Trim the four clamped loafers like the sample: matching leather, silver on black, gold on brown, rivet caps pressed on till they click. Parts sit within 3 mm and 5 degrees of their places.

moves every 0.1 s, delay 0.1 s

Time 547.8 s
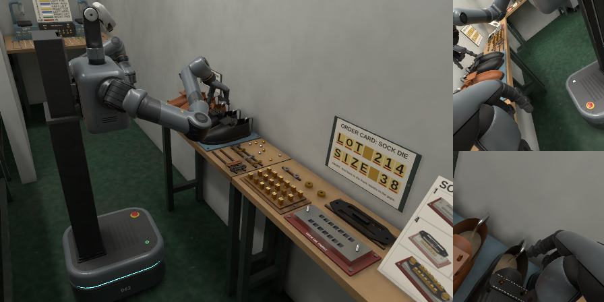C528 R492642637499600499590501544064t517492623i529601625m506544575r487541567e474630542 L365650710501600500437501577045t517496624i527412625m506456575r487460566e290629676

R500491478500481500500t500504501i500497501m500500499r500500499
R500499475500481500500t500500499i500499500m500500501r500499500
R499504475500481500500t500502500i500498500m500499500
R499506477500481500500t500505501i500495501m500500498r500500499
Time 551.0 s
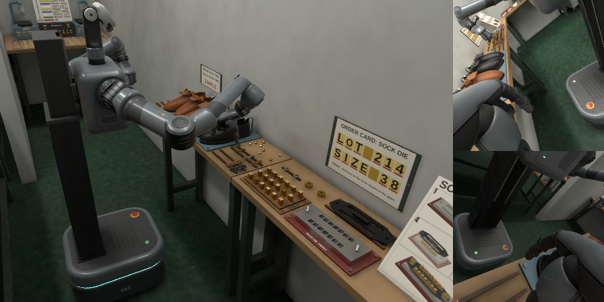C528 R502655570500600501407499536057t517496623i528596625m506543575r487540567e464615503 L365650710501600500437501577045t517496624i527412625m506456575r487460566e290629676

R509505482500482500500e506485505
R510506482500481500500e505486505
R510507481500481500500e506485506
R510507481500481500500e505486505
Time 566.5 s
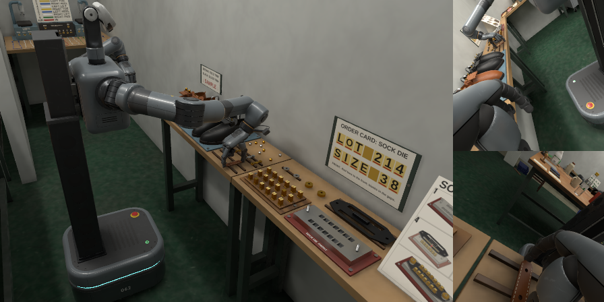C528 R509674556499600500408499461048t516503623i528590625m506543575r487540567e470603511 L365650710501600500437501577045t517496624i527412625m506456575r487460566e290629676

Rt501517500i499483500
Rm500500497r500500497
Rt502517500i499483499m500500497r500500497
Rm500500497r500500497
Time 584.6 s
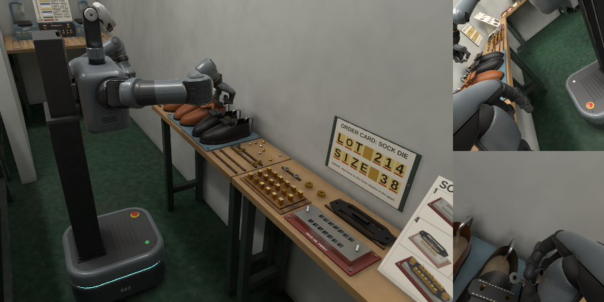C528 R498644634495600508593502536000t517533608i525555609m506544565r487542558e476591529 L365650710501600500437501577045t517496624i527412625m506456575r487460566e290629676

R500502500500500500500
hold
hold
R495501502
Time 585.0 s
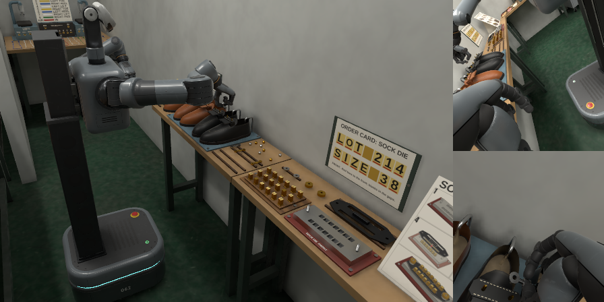C528 R498645634495600508593502536000t517533608i525555609m506544565r487542558e476591529 L365650710501600500437501577045t517496624i527412625m506456575r487460566e290629676

R491503505499500502500
R488505508498500503500
R488505509498500503500
R489505508
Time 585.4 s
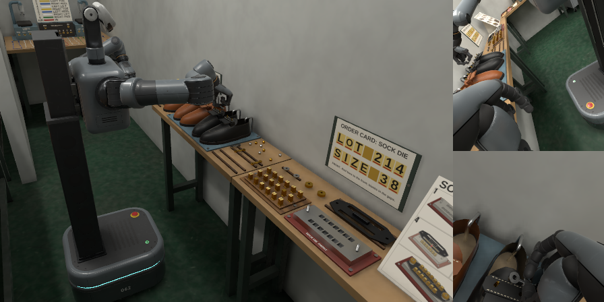C528 R494647637492599506593506536000t517533608i525555609m506544565r487542558e477591533 L365650710501600500437501577045t517496624i527412625m506456575r487460566e290629676

R493505505
R496504502
hold
hold
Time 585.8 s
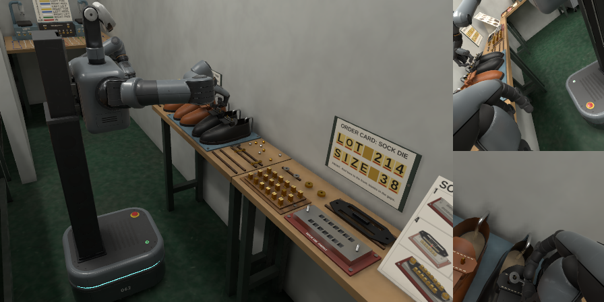C528 R492648639491599505593506536000t517533608i525555609m506544565r487542558e478592535 L365650710501600500437501577045t517496624i527412625m506456575r487460566e290629676

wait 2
R501502500
R501504500
R500505500
R500504500500501501500
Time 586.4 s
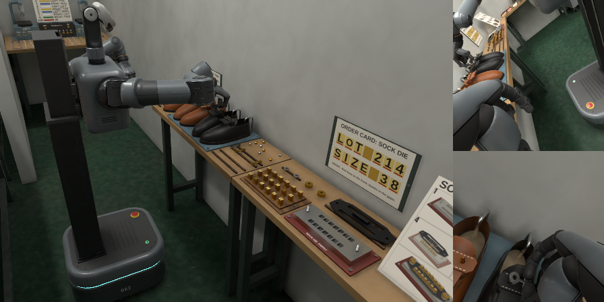C528 R492650639491599505593506536000t517533608i525555609m506544565r487542558e478593535 L365650710501600500437501577045t517496624i527412625m506456575r487460566e290629676

R500504500
R500505500500500500500
R500505500
R500504500
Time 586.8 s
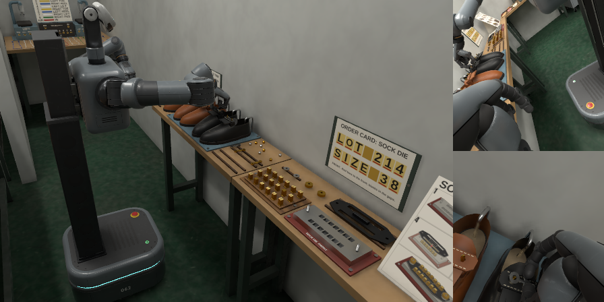C528 R492652639491599505593507535000t517533608i525555609m506544565r487542558e478594535 L365650710501600500437501577045t517496624i527412625m506456575r487460566e290629676

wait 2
Ri500497499
Rt500501500i500499500
Rt500499500i500501500
Rt500498500i500502500
Rt500497500i500503500
Rt500497500i500503500
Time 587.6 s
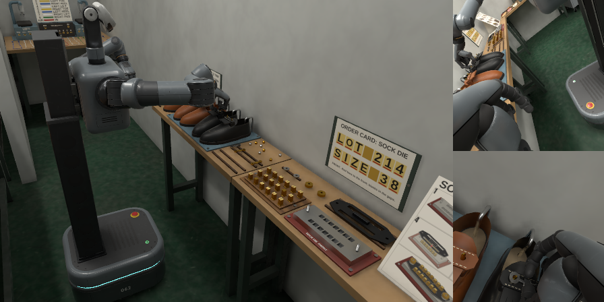C528 R492652639491599505593507535003t517531607i525557609m506544565r487542558e478594535 L365650710501600500437501577045t517496624i527412625m506456575r487460566e290629676

Rt500494500i501508500m500500504r500499503
Rt500496500i501508500m500500506r500499505
Rt500498500m500499507r500499506
Rm500500505r500499505
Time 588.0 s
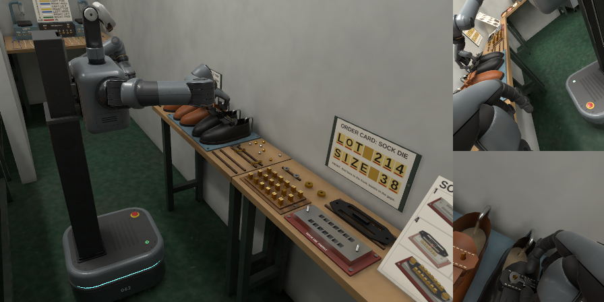C528 R492652639491599505593507536011t517527607i526565609m506544571r487541563e478594535 L365650710501600500437501577045t517496624i527412625m506456575r487460566e290629676

Rm500500504
Rr500500502
R499498499
R500492499
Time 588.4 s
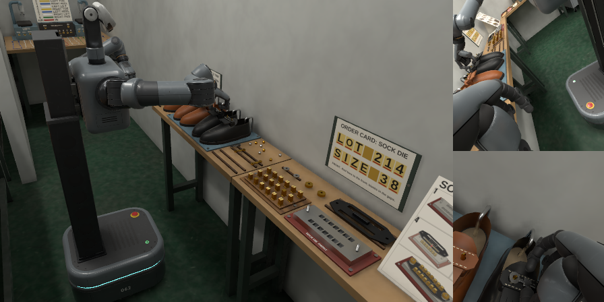C528 R492652639491599505593507536011t517527607i526566609m506544574r487540566e478594535 L365650710501600500437501577045t517496624i527412625m506456575r487460566e290629676

R501484499
R504477494500497500500
R509476486500492500500e493484481
R516485473500487500500e489487468
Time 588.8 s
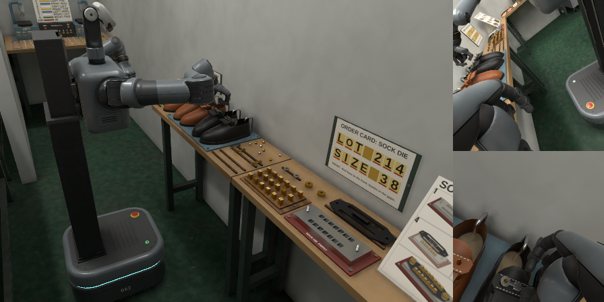C528 R494643636491599505591507541011t517527607i526566609m506544575r487540567e476590530 L365650710501600500437501577045t517496624i527412625m506456575r487460566e290629676

R521497464500484500500
R524504461500483500500
R523507462500482500500
R522506465500481500500
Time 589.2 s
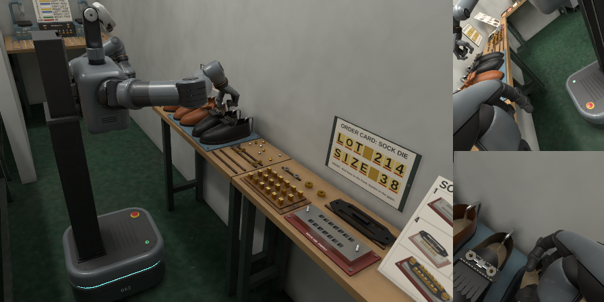C528 R504644620490599502578506562011t517527607i526566609m506544575r487540567e470589513 L365650710501600500437501577045t517496624i527412625m506456575r487460566e290629676

R521505466500481500500
R521505467500482500500
R520505467500482500500
R519505468500482500500
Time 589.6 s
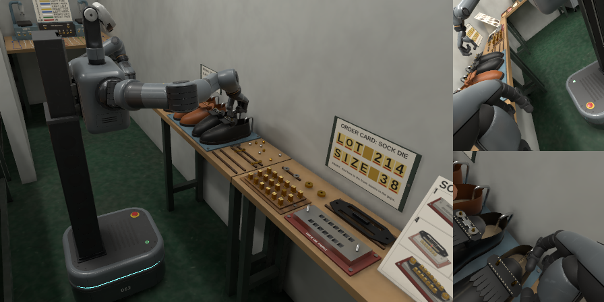C528 R513646606490599500558506581011t517527607i526566609m506544575r487540567e464588504 L365650710501600500437501577045t517496624i527412625m506456575r487460566e290629676

R519505468500482500500
R520505469500481500500
R519506469499481500500
R519505469499481500500e502502502
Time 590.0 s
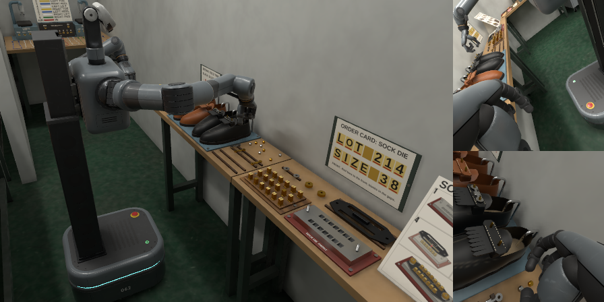C528 R520648594490600498537506593011t517527607i526566609m506544575r487540567e463588502 L365650710501600500437501577045t517496624i527412625m506456575r487460566e290629676

R519505468500481500500e504503504
R520504468500481500500
R520506467500482500500
R520508467500482500500
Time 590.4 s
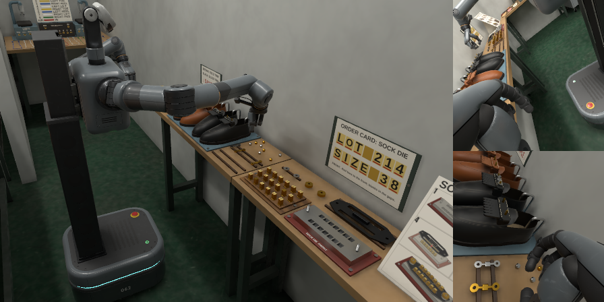C528 R530651578492600495507506600011t517527607i526566609m506544575r487540567e465591504 L365650710501600500437501577045t517496624i527412625m506456575r487460566e290629676

R520512467499481500500
R519520470499481500500
R516527474500482500500
R510532482499485500500
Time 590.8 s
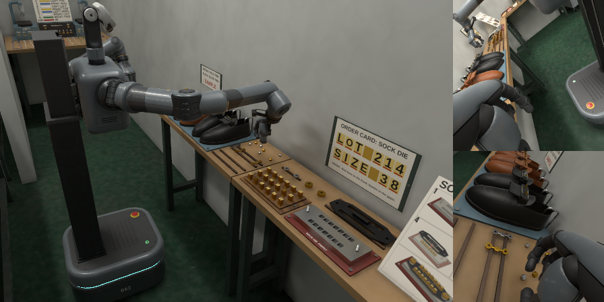C528 R538657567493600493482506598011t517527607i526566609m506544575r487540567e469596509 L365650710501600500437501577045t517496624i527412625m506456575r487460566e290629676

R506531491499488500500e510514519
R502525497499491500500
R500517499500494499500
R500509500
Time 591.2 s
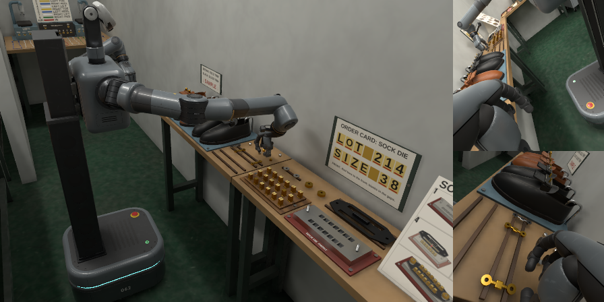C528 R540670563494599492465506594011t517527607i526566609m506544575r487540567e473604517 L365650710501600500437501577045t517496624i527412625m506456575r487460566e290629676

hold
R500500500
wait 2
R498501498
R497501497
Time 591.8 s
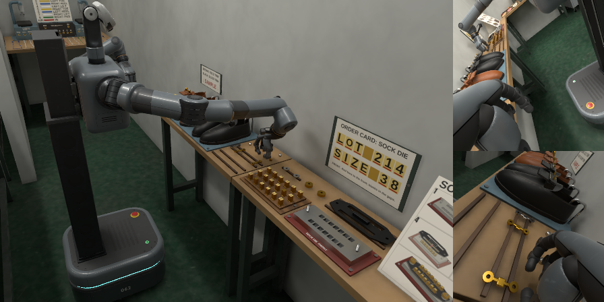C528 R540671563495600492465506594011t517527607i526566609m506544575r487540567e473604517 L365650710501600500437501577045t517496624i527412625m506456575r487460566e290629676

R496501497
R495501497
R495502497
R496501497
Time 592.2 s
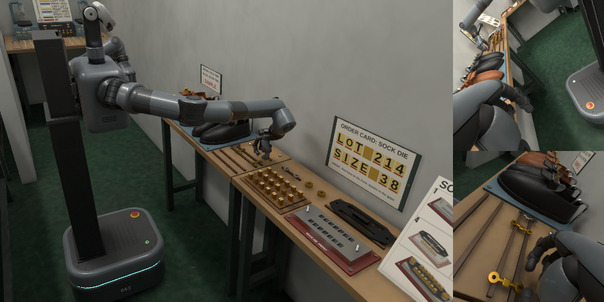C528 R538671561495600492465506594011t517527607i526566609m506544575r487540567e472604514 L365650710501600500437501577045t517496624i527412625m506456575r487460566e290629676

R496501498
R496502497499500501500
R496502497
R496502497
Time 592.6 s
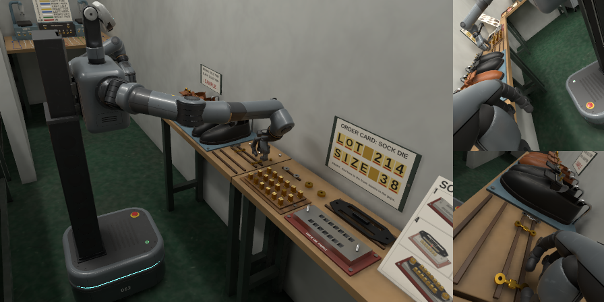C528 R536672560494599491465506594011t517527607i526566609m506544575r487540567e471603512 L365650710501600500437501577045t517496624i527412625m506456575r487460566e290629676

R496502497
R496502497
R496503498
R497504498
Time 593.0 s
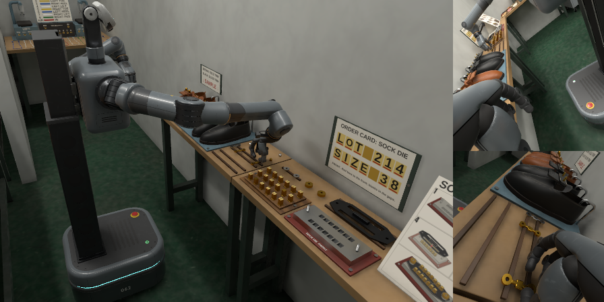C528 R535673559494599491465507594011t517527607i526566609m506544575r487540567e470603510 L365650710501600500437501577045t517496624i527412625m506456575r487460566e290629676

R498505499
R499505500
R500504500
R500504500
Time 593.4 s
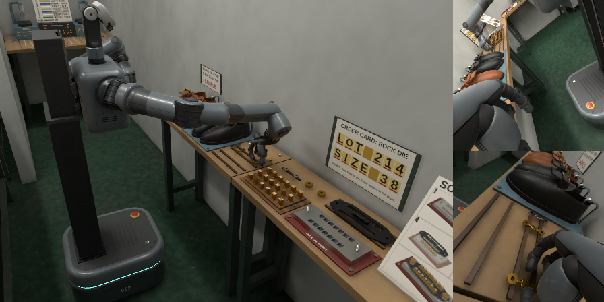C528 R534675558494599491465506594011t517527607i526566609m506544575r487540567e470604510 L365650710501600500437501577045t517496624i527412625m506456575r487460566e290629676

R500503500
R500503500
hold
hold
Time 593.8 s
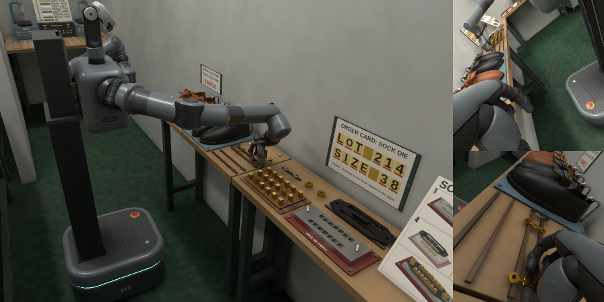C528 R534677559494599491465506594011t517527607i526566609m506544575r487540567e470604510 L365650710501600500437501577045t517496624i527412625m506456575r487460566e290629676

hold
Rt500505500i500495500
hold
Ri500495500
Ri500495500
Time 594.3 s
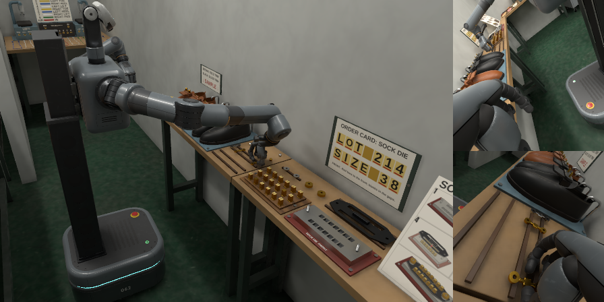C528 R534677558494599491465506594005t517531607i525562609m506544575r487540567e470604510 L365650710501600500437501577045t517496624i527412625m506456575r487460566e290629676

Ri500495500
Rt500501500i500495500
Rt500503500i500495500
Rt500504500i500499500
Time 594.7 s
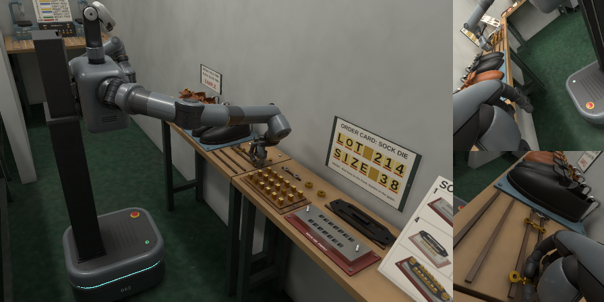C528 R534677558494599491465506594001t517532608i525556609m506544575r487540567e470604510 L365650710501600500437501577045t517496624i527412625m506456575r487460566e290629676

Rt500501499i500498498
Rt501503498i500496497m500500497r500500497
hold
Rt501504499i500495498m500500497r500500497
